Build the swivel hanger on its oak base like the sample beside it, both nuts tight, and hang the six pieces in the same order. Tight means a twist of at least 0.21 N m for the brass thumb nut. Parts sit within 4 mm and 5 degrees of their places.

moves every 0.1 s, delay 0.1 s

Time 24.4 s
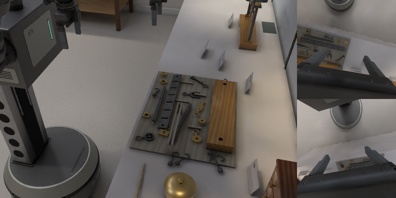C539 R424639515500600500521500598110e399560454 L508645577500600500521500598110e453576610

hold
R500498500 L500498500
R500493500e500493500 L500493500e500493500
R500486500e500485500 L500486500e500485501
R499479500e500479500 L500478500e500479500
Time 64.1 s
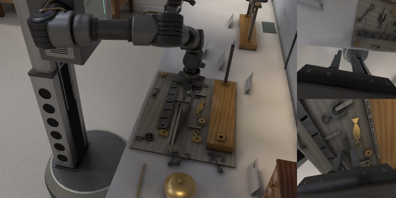C539 R542707506499600500592500461024e513603465 L527668599500600494471494405031e516583660

R502507500
R501501500 L499500500
R500500500500500500500
hold
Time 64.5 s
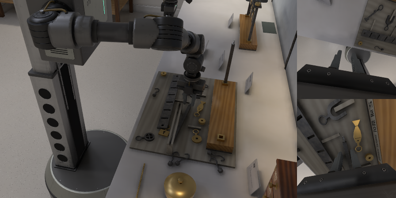C539 R543712507500600500592500462024e513606467 L525667600500600500477500403031e517578657

hold
hold
hold
hold
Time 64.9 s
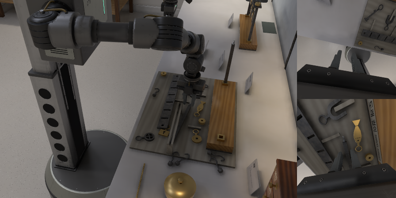C539 R543712507500600500592500462024e513606467 L525667600500600500477500403031e517578657

L500501500
hold
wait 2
R500507500
R499515499
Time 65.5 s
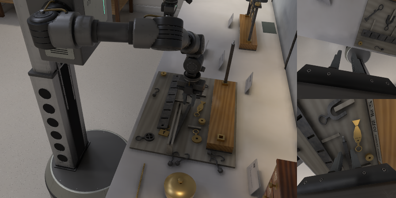C539 R543712507500600500592500462024e513606467 L525667600500600500477500403031e517579657

R498520499
R499520499
R500515500
R500510500
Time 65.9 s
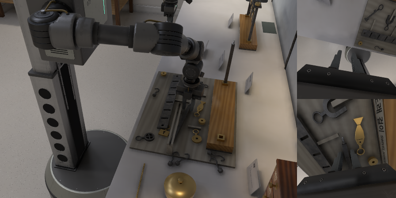C539 R543719506500600500592500462024e513611468 L525667600500600500477500403031e517579657

R500505500
hold
hold
R500500500500500500475
hold
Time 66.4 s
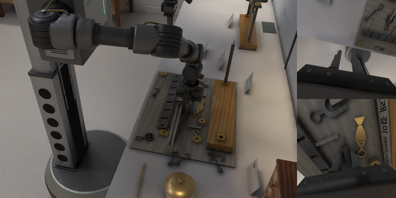C539 R543721506500600500592500462024e513614468 L525667600500600500477500403031e517579657

hold
hold
hold
hold
R504499504500498500500
